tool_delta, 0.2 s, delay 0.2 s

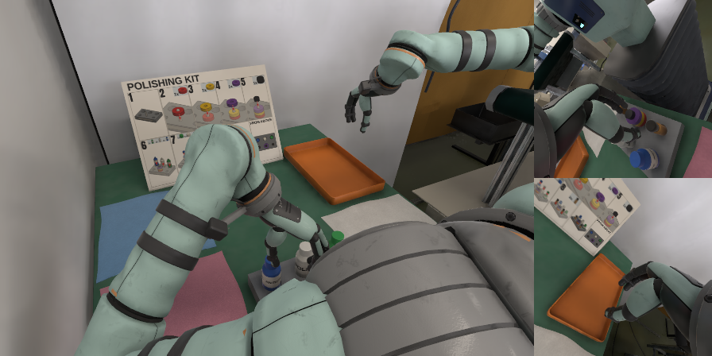R 216 319 679, 0 100 0, -29 0 96, 44, tips 13 11 105, 18 68 106, 3 68 105. L 41 374 307, 0 100 0, -100 0 8, 41, tips 13 -13 105, 18 -66 106, 3 -66 106. Base. Camera 532, 0 58 82, 100 0 0

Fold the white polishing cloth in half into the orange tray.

R503470493500500506493t499502500i500498500m500498499 L448488488501500471501t500500500
